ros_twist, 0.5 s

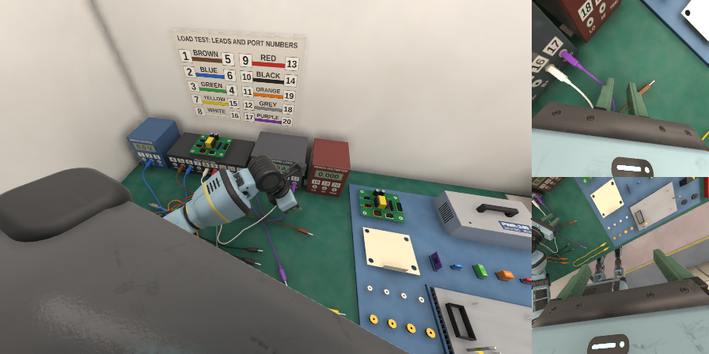R 377 -210 494, 0 0 -100, 0 -100 0, 110. L 502 129 71, 35 -36 -86, -73 -69 -1, 24. Base. Head 28 47. Camera 117 37 616, 60 31 -73, 46 -89 0

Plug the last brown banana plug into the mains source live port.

right_twist: {linear: {x: 0.000, y: 0.000, z: 0.000}, angular: {x: 0.00, y: 0.00, z: 0.00}}
right_gripper: {position: 0.110}
left_twist: {linear: {x: -0.066, y: -0.063, z: -0.019}, angular: {x: 0.02, y: 0.01, z: -1.05}}
left_gripper: {position: 0.024}
cmd_vel: {linear: {x: 0.000, y: 0.000}, angular: {z: 0.000}}
head: {pan: 0.00, tilt: 0.00}
